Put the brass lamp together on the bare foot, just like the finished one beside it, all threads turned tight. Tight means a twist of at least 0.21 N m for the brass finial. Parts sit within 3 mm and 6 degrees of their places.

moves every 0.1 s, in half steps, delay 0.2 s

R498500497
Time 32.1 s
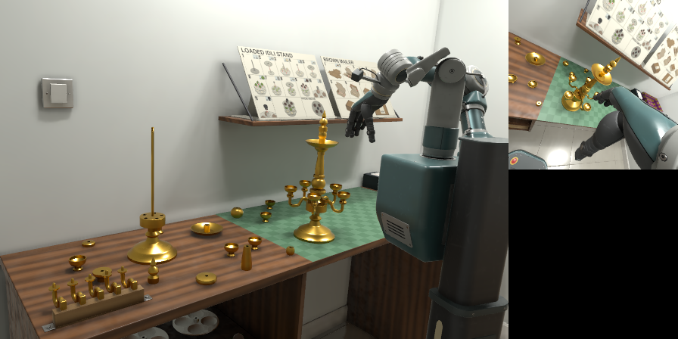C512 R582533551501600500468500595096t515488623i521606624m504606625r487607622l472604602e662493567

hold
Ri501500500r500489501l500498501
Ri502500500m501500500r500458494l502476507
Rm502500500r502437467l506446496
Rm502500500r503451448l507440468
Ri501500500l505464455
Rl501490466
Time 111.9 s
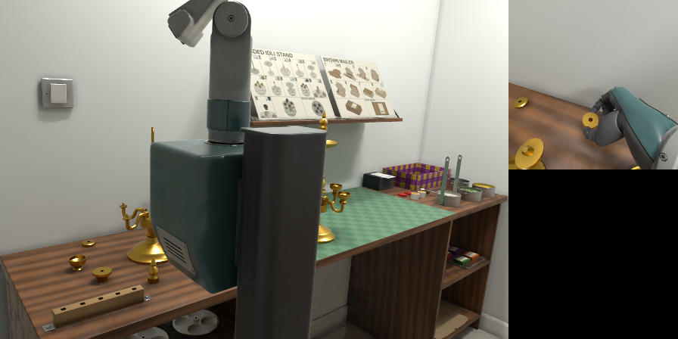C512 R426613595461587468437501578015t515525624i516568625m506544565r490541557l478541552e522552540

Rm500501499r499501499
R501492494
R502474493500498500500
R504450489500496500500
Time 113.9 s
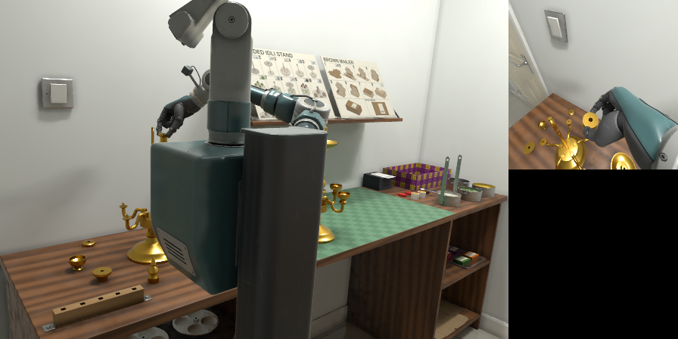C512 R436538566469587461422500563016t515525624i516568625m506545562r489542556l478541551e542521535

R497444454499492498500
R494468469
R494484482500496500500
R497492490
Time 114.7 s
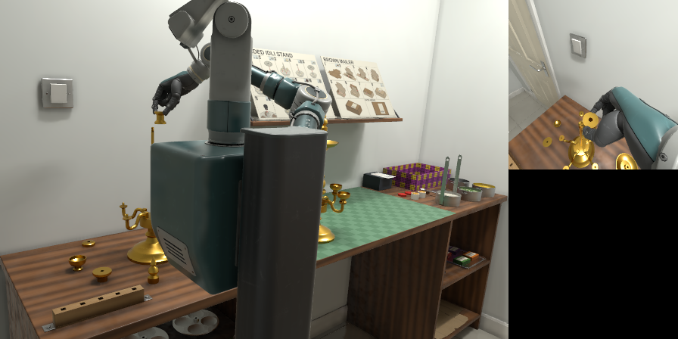C512 R436523554472587459418501558016t516526624i515568625m506545562r490543556l478541551e541513533

R490500485
R482502474501500502500
R479504470
R486504476501500502500
R490500485
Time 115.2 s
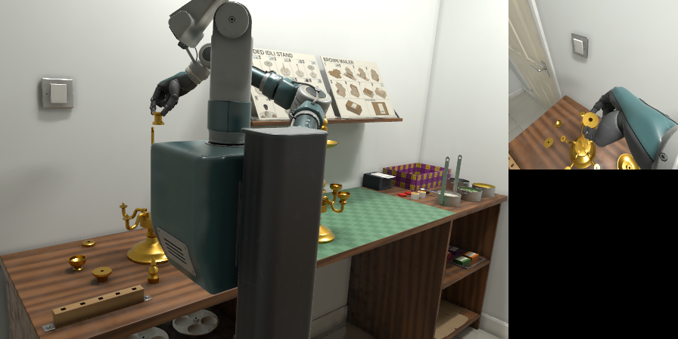C512 R434524552472587459419501558016t516526624i515568625m506545562r490543556l478541551e540513533

R495500491
R498502494
R499504496
R499504498t501520495
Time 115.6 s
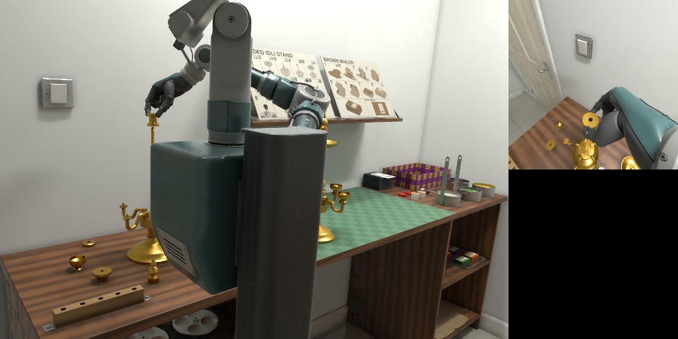C512 R432525549471587459418500558016t516526624i515568625m506545562r490543556l478541551e540513533

R500506500
R500506497
R501506494
hold
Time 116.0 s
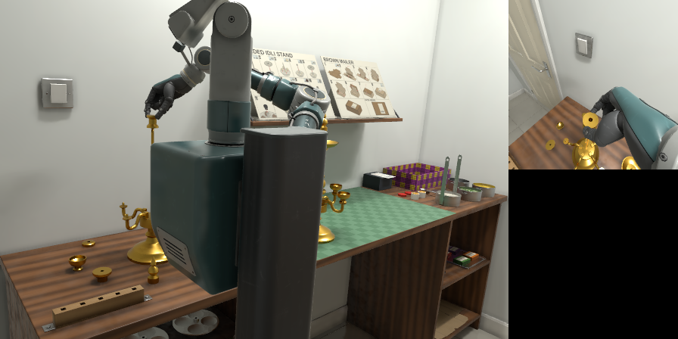C512 R431526550471587459418500558016t515525624i515568625m506545562r490543556l478541551e540514533

hold
hold
R499504498503494500500
R499510498501488502500
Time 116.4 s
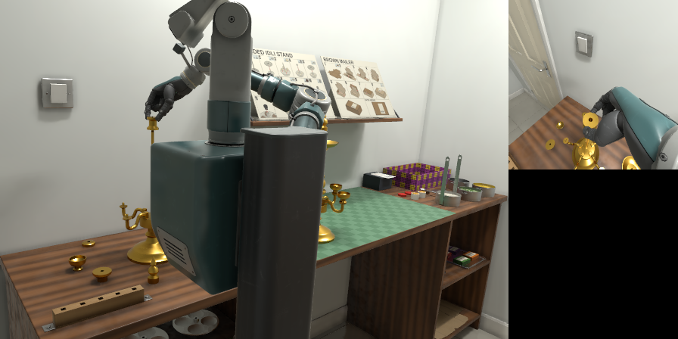C512 R431527549471587459418500558016t515525624i515568625m506545562r490543556l478541551e540514533

R497510500500482500500
R497506500500478500500e482506506
R496504498500476500500
R496502495500476500500
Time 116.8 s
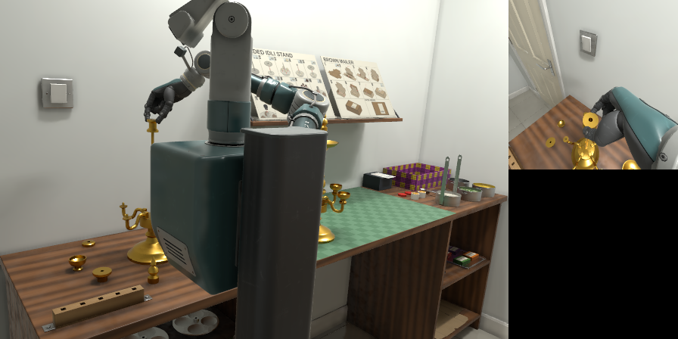C512 R431529550474587458414499552016t515525624i515568625m506545562r490543556l478541551e539516534

R498504494500476500500
R501504494502476499500
R500502497500476500500
R500498500501476502500
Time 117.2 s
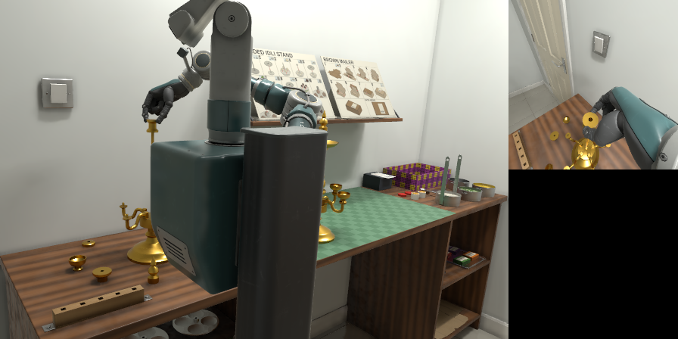C512 R431529549482587453407500536016t516525625i515568625m506545562r490543556l478541551e534517535

R499498498501484502500
R498502497
R499522496500498500500
R499546496e508518504
